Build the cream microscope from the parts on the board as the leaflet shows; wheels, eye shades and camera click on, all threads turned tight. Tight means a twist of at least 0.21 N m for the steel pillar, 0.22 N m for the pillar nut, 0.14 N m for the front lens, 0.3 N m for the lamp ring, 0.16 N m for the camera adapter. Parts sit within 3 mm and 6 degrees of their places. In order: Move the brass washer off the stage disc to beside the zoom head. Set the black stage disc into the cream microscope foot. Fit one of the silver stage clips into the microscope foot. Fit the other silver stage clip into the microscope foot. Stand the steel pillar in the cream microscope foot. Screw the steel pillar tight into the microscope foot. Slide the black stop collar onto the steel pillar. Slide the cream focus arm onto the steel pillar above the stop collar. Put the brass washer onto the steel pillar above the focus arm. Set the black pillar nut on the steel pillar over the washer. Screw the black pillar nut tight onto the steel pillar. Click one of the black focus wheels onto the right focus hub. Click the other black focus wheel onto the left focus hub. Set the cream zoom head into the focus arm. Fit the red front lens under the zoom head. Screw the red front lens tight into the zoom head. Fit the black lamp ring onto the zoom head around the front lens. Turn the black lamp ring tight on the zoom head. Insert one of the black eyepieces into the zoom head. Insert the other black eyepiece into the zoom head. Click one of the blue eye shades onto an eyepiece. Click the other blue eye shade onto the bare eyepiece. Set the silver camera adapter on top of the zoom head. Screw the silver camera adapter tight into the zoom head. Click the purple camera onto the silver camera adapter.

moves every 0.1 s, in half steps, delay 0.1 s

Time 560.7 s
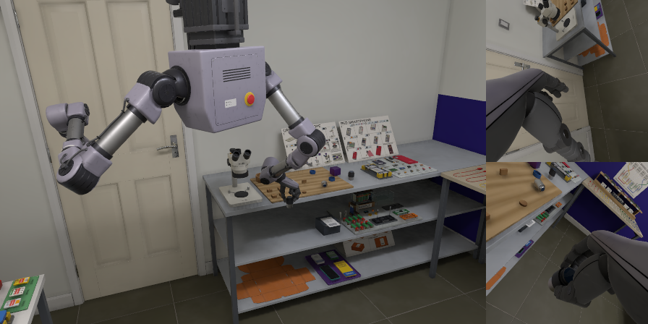C519 R545692656499600503594500533029t515525624i522568625m505569625r488543555l472540551e561602587 L334609575458591506440478423096t515512623i526394624m505394625r484394622l460398603e374591492

R441416541529494506500
R434404546533494507500
R433404548533492509500
R433402550535492509500
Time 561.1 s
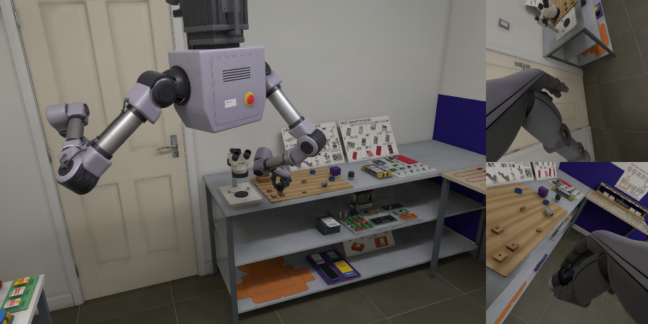C519 R533674665494597524593497536029t515525624i522568625m505569625r488543555l472540551e560602584 L333609575458591506440478423096t515512623i526394624m505394625r484394622l460398603e374591492

R433402550535492507500
R433404548535494507500
R431404549535494507500
R433406550535492507500
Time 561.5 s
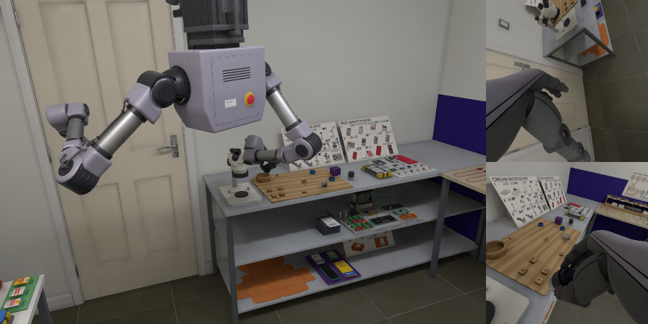C519 R517652676487587547591492540029t515525624i522568625m505569625r488543555l472540551e552607582 L333609575458591506440477423096t515512623i526394624m505394625r484394622l460398603e374591492

R435412548533492509500
R441430549529494508500
R451456549524496505500
R469490541514496503500
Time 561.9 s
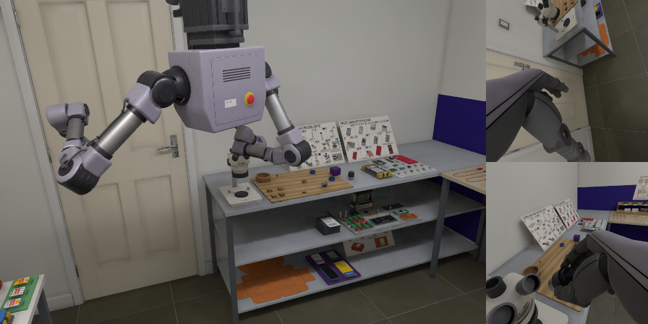C519 R504635688479573565590488542029t515525624i522568625m505569625r488543555l472540551e543613586 L333609575458591506440477423096t515512623i526394624m505394625r484394622l460398603e374591492

R486514528
R497514514
hold
hold
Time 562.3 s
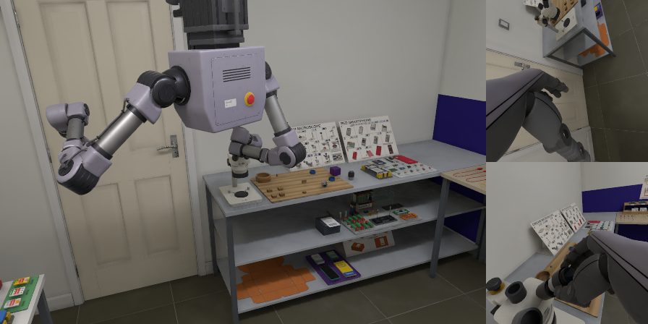C519 R500636693478571567590487543029t515525624i522568625m505569625r488543555l472540551e542614590 L334609575458591506440478423096t515512623i526394624m505394625r484394622l460398603e374591492

hold
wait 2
R498500498
hold
hold
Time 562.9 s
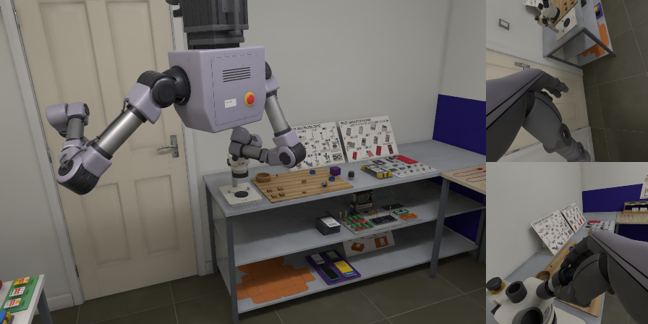C519 R500636693478571567590487543029t515525624i522568625m505569625r488543555l472540551e542614589 L333609575458591506440478423096t515512623i526394624m505394625r484394622l460398603e374591492

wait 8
Rm500486494
hold
hold
hold
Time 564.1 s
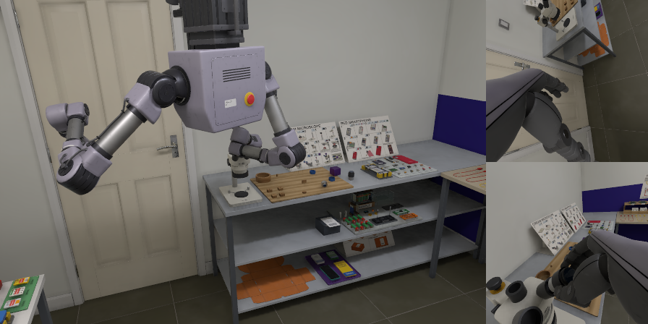C519 R500636693478571567590487543029t515525625i522568625m505569625r488543555l472540551e542614589 L333609575458591506440478423096t515512623i526394624m505394625r484394622l460398603e374591492

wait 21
R500502500502500500500
R500506500509500504500
R502512500515498507500
R502512502513498505500
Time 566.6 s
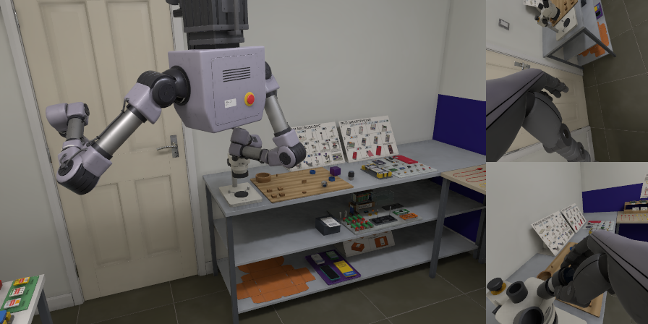C519 R500637693476567570590487542029t515524625i522568625m505569625r488543555l472540551e543613588 L333609575458591506440478423096t515512623i526394624m505394625r484394622l460398603e374591492

R499508504507500504500
R497506504504500503500
hold
R502502500498500498500
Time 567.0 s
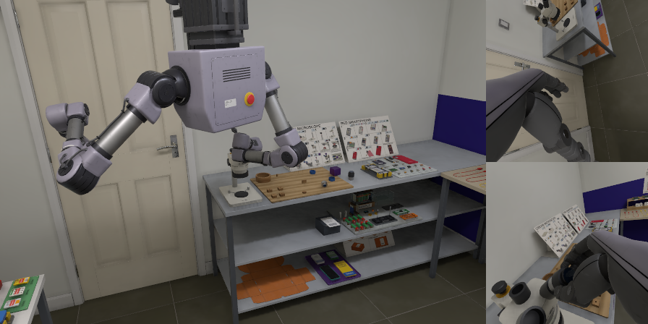C519 R500639694474563574590487542029t515524625i522568625m505569625r488543555l472540551e544613588 L333609575458591506440478423096t515512623i526394624m505394625r484394622l460398603e374591492

R500502500496500497500
R499500504492500498500
R498498508488500498500
R496498509489500496500
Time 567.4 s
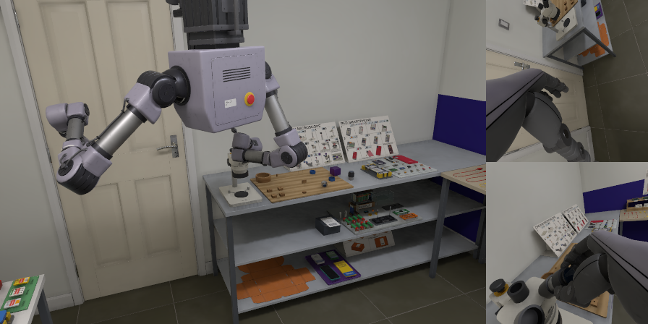C519 R500639694475566571590488543029t515524625i522568625m505569625r488543555l472540551e543614590 L333609575458591506440478423096t515512623i526394624m505394625r484394622l460398603e374591492

R496502509491500496500
R496506509
R498506510
R498508508
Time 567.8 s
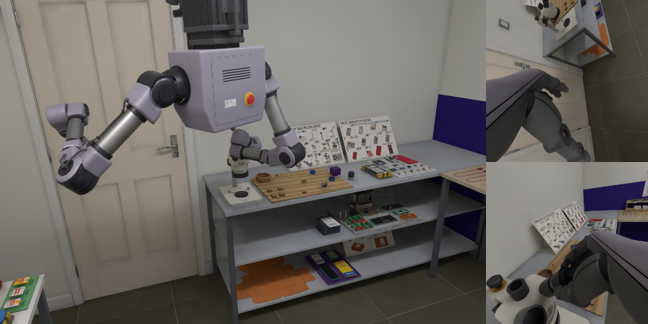C519 R499640696477570567589488543029t515524625i522568625m505568625r488543555l472540551e541615593 L333609575458591506440478423096t515512623i526394624m505394625r484394622l460398603e374591492

R498508508
R496508507
R496506507
R499504504
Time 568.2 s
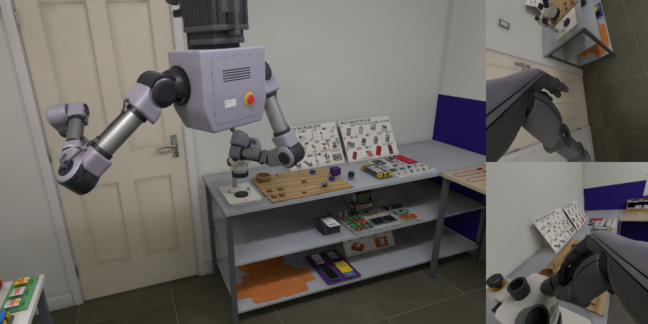C519 R499642698477570567589488543029t515524625i522568625m505568625r488543555l472540551e541616594 L333609575458591506440478423096t515512623i526394624m505394625r484394622l460398603e374591492

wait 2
Rt502518496i499491498m500492498
Rt500503500i500498500m500498500
Rt500499500i500501500m500501500
hold
Ri500501500m500501500
Rt500500499i500501500m500501500
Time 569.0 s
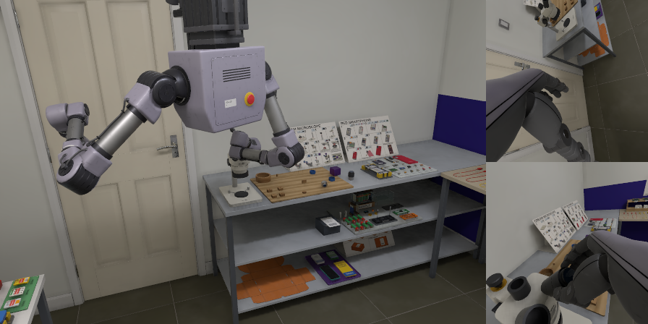C519 R499642698477570567589488543033t515522625i522569626m505570625r488543555l472540551e541616594 L333609575458591506440478423096t515512623i526394624m505394625r484394622l460398603e374591492

Rt500497500i500504500m500504500
Rt500492500i501508500m500509500r500498504l500499503
Rt500491500i501509500m500510500r500499505l501498505
Rt500495500m500506500r500500507l501498506
Rm500501500r500499506l500499505
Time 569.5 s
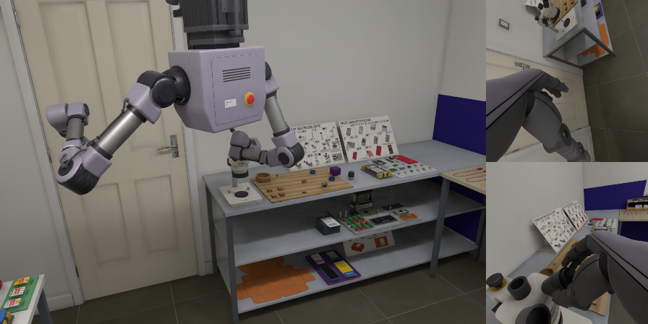C519 R499642698477570567589488543049t515514625i523578626m505580625r488541559l473538554e541616594 L333609575458591506440478423096t515512623i526394624m505394625r484394622l460398603e374591492

Rr500499505l500500504
Rr500499503
hold
Rr500500501
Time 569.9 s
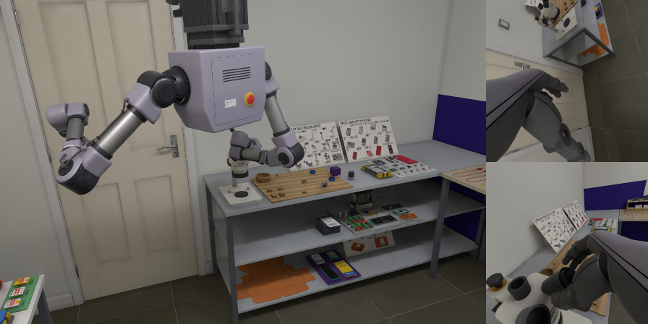C519 R499642698477570567589488543050t515514625i523579626m505579625r489540566l473538559e541616594 L333609575458591506440478423096t515512623i526394624m505394625r484394622l460398603e374591492

hold
R501496496
R504488489
R508478479
R510468469
R511454466
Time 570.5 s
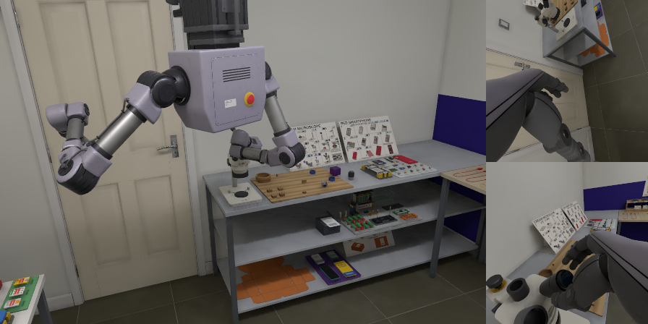C519 R500638695477570567589488543050t515514625i523579626m505579625r489540566l473538559e542614590 L334609575458591506440478423096t515512623i526394624m505394625r484394622l460398603e374591492

R508432471500502498500
R505424485502504498500
R501440496502502498500
R500462500502502498500
